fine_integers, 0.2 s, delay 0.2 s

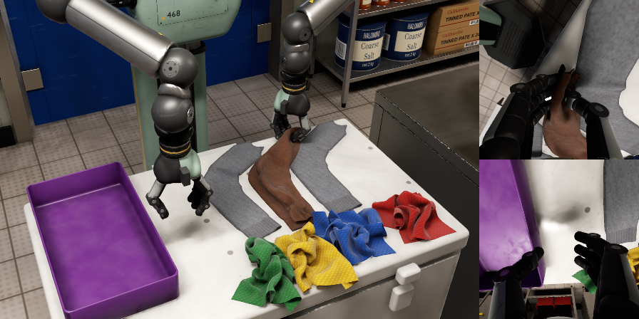R 636 -242 961, -1 0 -100, 1 100 0, 49, tips 0 -35 145, 23 33 147, 0 32 147, -23 33 146. L 398 158 867, 0 1 -100, 86 52 0, 2, tips 0 8 142, 23 -7 145, 0 -12 145, -23 -6 145. Base. Camera 1524 -527 1780, -72 34 -60, 43 90 0
63579,-24232,96067,-155,-31317,12,4932,0,-3456,14483,2303,3275,14667,0,3246,14674,-2303,3277,14636,39795,15832,86721,-15410,-27303,-36,219,0,813,14248,2303,-708,14493,0,-1176,14526,-2303,-633,14490,0,0,0

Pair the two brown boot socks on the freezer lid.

63610,-24204,96057,-155,-31314,26,5004,0,-3498,14489,2303,3227,14630,0,3258,14676,-2303,3308,14639,39941,15902,87316,-15392,-27304,-71,0,0,328,14048,2303,-610,14482,0,-680,14428,-2303,-549,14476,-20,2,0
